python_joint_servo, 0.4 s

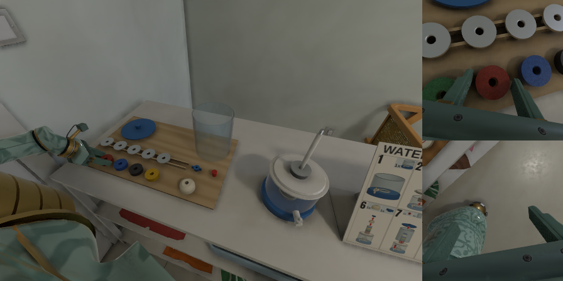R joints 21 79 -55 121 76 -72 74, 296 -386 736, 0 0 -100, -13 -99 0, 110. L joints 118 117 -133 78 -71 49 -80, 274 680 808, 55 -9 -83, -17 -99 0, 61. Torso joints 295. Base. Head 36 42. Camera 151 49 1336, 60 44 -67, 59 -81 0
right.servo_j([0.374, 1.387, -0.965, 2.105, 1.322, -1.260, 1.288])
right.gripper.move(0.110)
left.servo_j([2.054, 2.043, -2.324, 1.366, -1.240, 0.859, -1.389])
left.gripper.move(0.061)
torso.move(0.295)
base.move(0.000, 0.000, 0.000)
head.move(0.632, 0.738)

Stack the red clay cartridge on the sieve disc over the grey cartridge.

left.servo_j([2.054, 2.043, -2.327, 1.367, -1.239, 0.858, -1.389])
left.gripper.move(0.010)
head.move(0.630, 0.739)
